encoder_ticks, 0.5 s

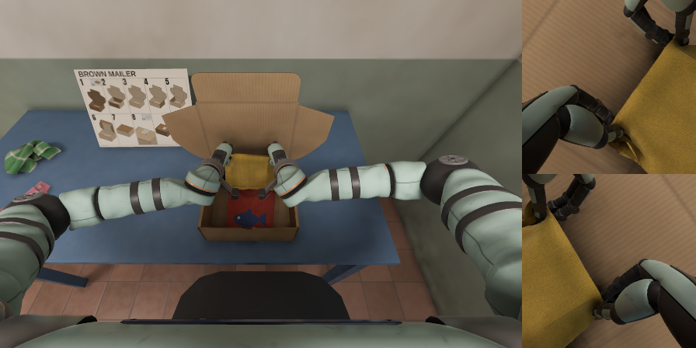R joints 58 34 -87 103 9 -85 118, 504 -38 181, 56 -1 -83, 80 26 54, 1, tips 13 30 105, 18 44 106, 3 43 107. L joints 42 43 -71 108 0 -72 101, 503 102 182, 55 0 -83, -80 26 -54, 0, tips 16 -36 104, 17 -50 105, 3 -41 105. Torso joints 384. Base. Head 0 54. Camera 75 1 705, 57 0 -82, 0 -100 0
2707,2435,1053,3217,2153,1083,3387,1,13,30,105,18,44,106,3,43,107,2530,2534,1237,3280,2052,1224,3201,0,16,-36,104,17,-50,105,3,-41,105,384,0,0,2048,2049,2666

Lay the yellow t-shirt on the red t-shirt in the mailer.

2710,2445,1063,3256,2267,1077,3357,0,18,71,81,15,18,90,4,26,97,2529,2547,1245,3318,2180,1198,3163,0,18,-69,83,17,-27,93,5,-30,98,385,0,0,2048,2049,2666
